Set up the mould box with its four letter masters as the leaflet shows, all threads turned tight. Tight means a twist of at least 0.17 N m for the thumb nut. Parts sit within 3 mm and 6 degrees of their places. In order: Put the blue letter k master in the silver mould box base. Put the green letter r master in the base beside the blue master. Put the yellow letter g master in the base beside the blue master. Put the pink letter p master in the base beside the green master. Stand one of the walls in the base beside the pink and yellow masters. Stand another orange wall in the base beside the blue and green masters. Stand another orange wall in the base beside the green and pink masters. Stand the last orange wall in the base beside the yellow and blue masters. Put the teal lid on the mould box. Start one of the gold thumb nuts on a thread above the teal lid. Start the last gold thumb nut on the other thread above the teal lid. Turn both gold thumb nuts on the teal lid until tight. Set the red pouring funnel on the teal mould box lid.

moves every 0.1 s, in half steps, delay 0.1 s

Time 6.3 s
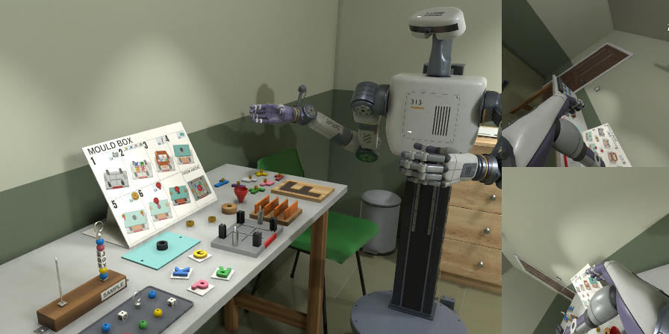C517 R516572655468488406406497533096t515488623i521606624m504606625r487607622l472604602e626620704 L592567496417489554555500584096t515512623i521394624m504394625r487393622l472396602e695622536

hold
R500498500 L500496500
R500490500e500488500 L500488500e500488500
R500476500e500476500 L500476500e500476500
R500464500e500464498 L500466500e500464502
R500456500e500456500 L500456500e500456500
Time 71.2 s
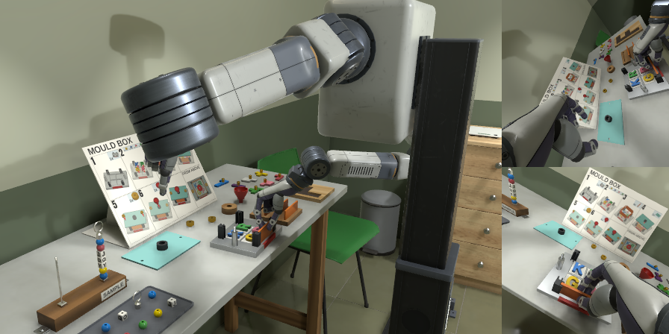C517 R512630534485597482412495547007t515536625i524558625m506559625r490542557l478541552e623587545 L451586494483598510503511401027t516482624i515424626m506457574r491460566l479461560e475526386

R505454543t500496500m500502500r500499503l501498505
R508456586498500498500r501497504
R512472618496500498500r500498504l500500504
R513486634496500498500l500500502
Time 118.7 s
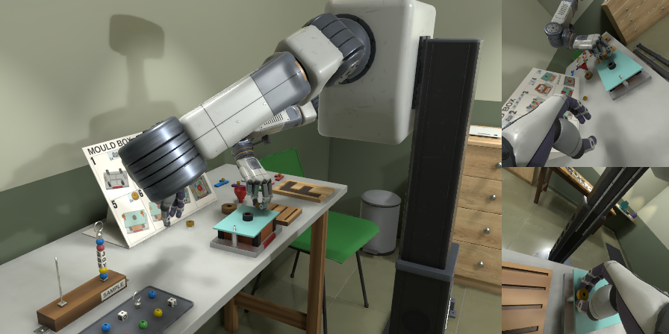C517 R507624558499600497557499418017t515531625i524564625m506564626r489543556l478542551e561559610 L451613509493599513474510404031t515476624i524430626m506430625r490459566l478461559e468546405

L506524636493458491500
L507530634493458491500
L507538632493460493500
L506546625491462493500
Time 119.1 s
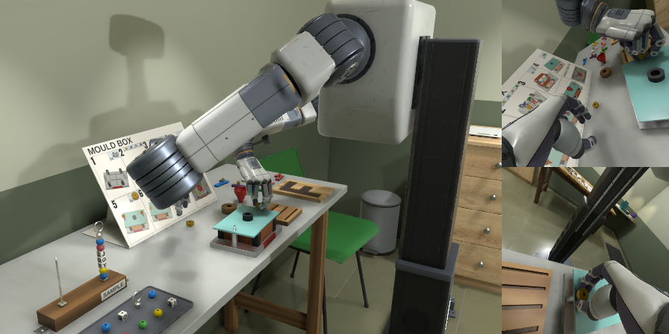C517 R507624558499600497557499418017t515531625i524564625m506564626r489543556l478542551e561559610 L453617536497600506502506400031t515476624i524430626m506430625r490459566l478461559e465558429

L506556607493468495500
L506562585494474497500
L504560549496484500500
Rt502510497i500496499m499494497 L501548524498492500500
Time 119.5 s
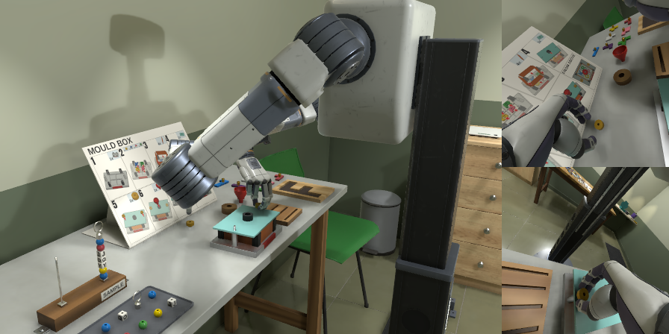C517 R507624558499600497557498418017t515532625i524564625m506564626r489543556l478542551e561559610 L455629559500600500525500403031t515476624i524430626m506430625r490459566l478461559e471569456

L499530506
hold
hold
hold
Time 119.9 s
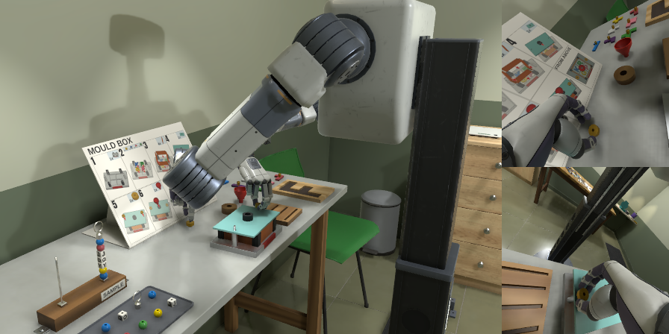C517 R507624558499600497557499418017t515532625i524564625m506563625r489543556l478542551e561559610 L455634561501600500527500404031t515476624i524430626m506430625r490459566l478461559e473570457

L500514498
L500528498
L500536500
L500528502
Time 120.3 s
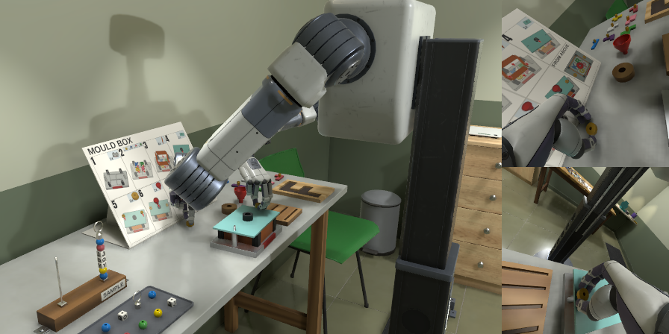C517 R507624558499600497557499418017t515532625i524564625m506563625r489543556l478542551e561559610 L455637560501600500527500404031t515476624i524430626m506430625r490459566l478461559e474571458

L500516500
L500506500500498502500
hold
hold
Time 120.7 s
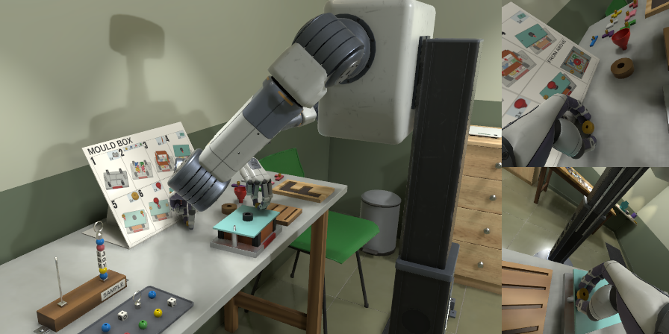C517 R507624558499600497557499418017t515532625i524564625m506563625r489543556l478542551e561559610 L455640561500600500528500404031t515476624i524430626m506430625r490459566l478461559e475572459

hold
Lt500495500i500506500m500505500
hold
Lt500495500i500506500m500506500
Lt500496500i500506500m500506500
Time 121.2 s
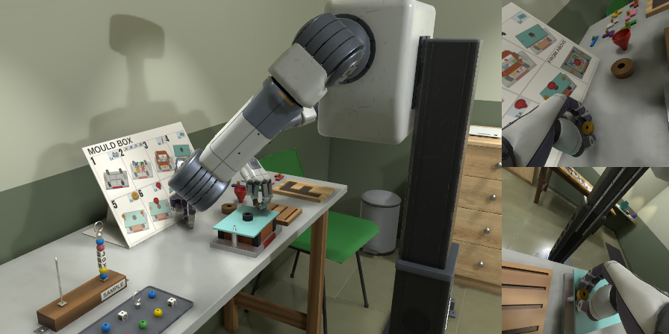C517 R507624558499600497557499418017t515532625i524564625m506563625r489543556l478542551e561559610 L455640561500600500528500404022t515472624i524435626m506434626r490459566l478461559e475572459

Lt500496500i500506500m500505500
Rt500510497m500495498 Lt500501500i500502500m500501500
Lt500495499i499503499m500502499
Lt501489497i499504498m500504498r500500497l501500498
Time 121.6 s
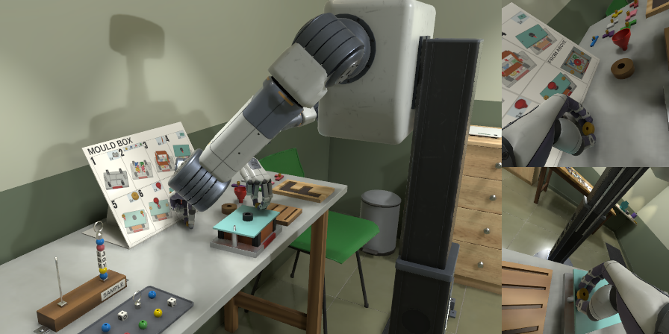C517 R507624558499600497557499418017t515532624i524564625m506563625r489543556l478542551e561559610 L455640561500600500528500404019t515472625i524438626m506437626r490459566l478461559e475572459

Lt501485496i499506498m500505497
Lt501487496i499506498m500505497r500500497l501499497
L500494500t501487496i499508497m500507497r500500497
L500484500i499508498m500507498l501500498
L507462493500494500500r500500497l500500498e488492482
